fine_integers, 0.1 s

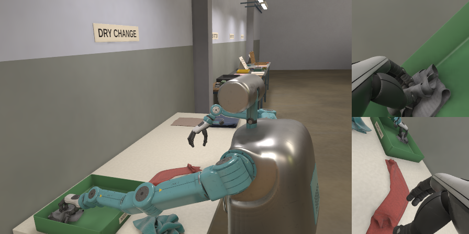R 497 -371 965, 5 5 -100, 70 71 7, 54, tips 15 12 125, 21 81 126, 4 81 126. L 808 307 829, 46 8 -88, -87 -15 -47, 4, tips 12 -47 122, 22 -63 124, 5 -68 125. Base. Camera -170 957 1539, 50 -82 -26, -86 -51 -5
49746,-37131,96487,11840,28785,957,5388,1473,1243,12458,2078,8135,12565,426,8127,12558,80754,30661,82936,-20932,17556,-4393,365,1161,-4651,12211,2162,-6279,12393,470,-6754,12484,0,0,0

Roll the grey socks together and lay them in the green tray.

49775,-37122,96473,11842,28789,955,5403,1484,1225,12458,2083,8150,12559,427,8106,12554,80705,30683,83136,-20951,17558,-4369,0,1742,-6231,11404,2062,-5279,12093,466,-6097,12244,6,-17,-1
